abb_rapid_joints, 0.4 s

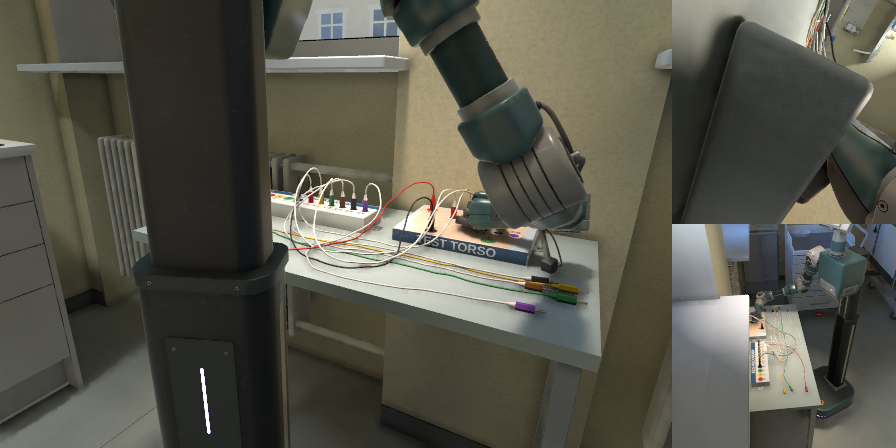R joints -12 32 22 70 -64 72 -5, 441 -388 45, 95 11 -29, -12 99 -1, 4, tips 15 33 106, 18 59 109, 7 45 63, -10 43 56, -22 42 51. Torso joints 773. Base. Camera -495 -178 338, 94 10 -32, 11 -99 1
MoveAbsJ [-12.3,31.6,21.7,69.6,-63.7,71.9,-4.5], vmax, fine, tool0;
g_MoveTo 4.0;
Set_thumb [15.5,33.1,105.8];
Set_index [18.4,58.8,109.1];
Set_middle [6.6,45.3,62.8];
Set_ring [-10.2,43.1,56.0];
Set_little [-22.0,41.7,51.1];
Set_torso [772.7];
Set_base [0.0,0.0,0.0];

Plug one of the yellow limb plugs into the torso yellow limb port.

MoveAbsJ [-16.3,32.3,23.5,74.1,-63.1,71.6,-2.6], vmax, fine, tool0;
g_MoveTo 9.3;
Set_thumb [16.7,29.1,106.1];
Set_index [17.2,64.5,108.0];
Set_middle [6.6,43.4,71.4];
Set_ring [-10.2,40.4,63.6];
Set_little [-21.1,39.3,56.6];
Set_base [0.0,-0.1,0.0];
